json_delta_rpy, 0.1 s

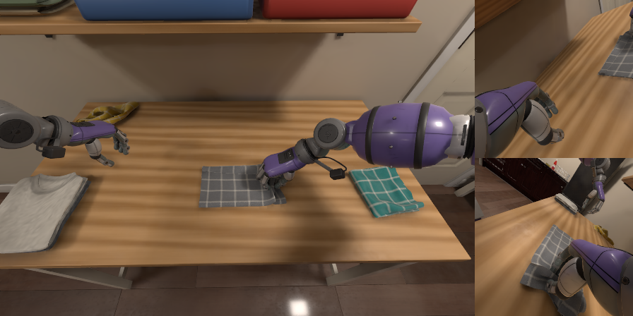R 453 -106 815, 0 2 -100, 0 100 2, 11, tips 16 37 122, 21 61 124, 4 64 124, -13 62 122. L 493 329 903, 0 0 -100, -91 42 0, 31, tips 15 -24 125, 21 -70 126, 4 -70 125, -12 -71 122. Base. Head 0 52. Camera 159 0 1315, 62 0 -78, 0 -100 0

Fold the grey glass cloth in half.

{"right": {"grip": 0.00, "thumb": {"thumb_x": 0.2, "thumb_y": 1.4, "thumb_z": 0.0}, "index": {"index_x": 0.0, "index_y": -1.7, "index_z": 0.4}, "middle": {"middle_x": 0.0, "middle_y": -1.8, "middle_z": -0.2}, "ring": {"ring_x": 0.0, "ring_y": -1.1, "ring_z": 0.0}}, "left": {"grip": 0.32}}
